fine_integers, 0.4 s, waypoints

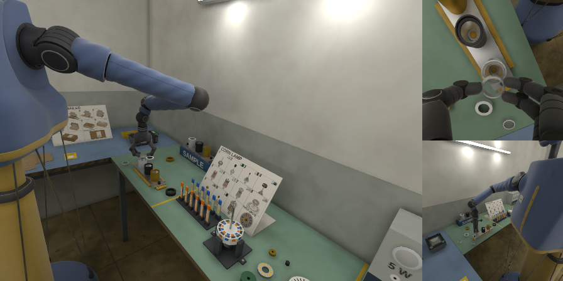R 473 -447 90, 1 -1 -100, -3 100 -1, 37, tips 0 -31 158, 15 29 160, -15 28 160. Base. Camera -833 -721 730, 93 -12 -36, -9 -99 10
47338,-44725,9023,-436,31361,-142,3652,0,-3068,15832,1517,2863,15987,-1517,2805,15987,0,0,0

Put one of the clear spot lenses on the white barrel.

45074,-44799,8522,-447,31362,-130,2156,0,-2580,15641,1517,2502,15874,-1517,2426,15873,5,4,1
